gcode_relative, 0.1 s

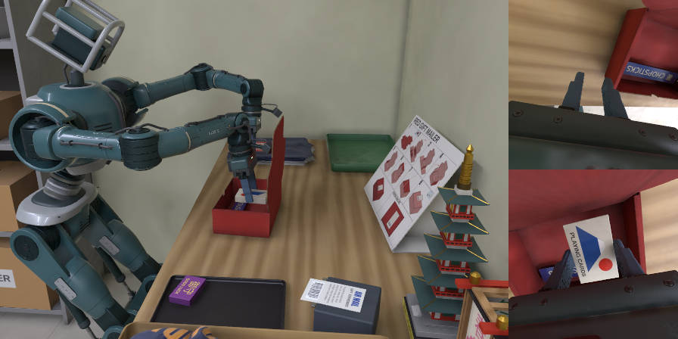R 557 -53 98, 20 0 -98, -2 -100 0, 58. L 512 188 142, 1 -15 -99, 2 -99 15, 28. Base. Camera 785 -1233 617, -17 92 -35, 98 18 -1

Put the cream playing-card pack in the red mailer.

T1 G91 G1 X1.5 Y0.1 Z-15.7 A0.0 B-0.1 C-0.1 S55.3
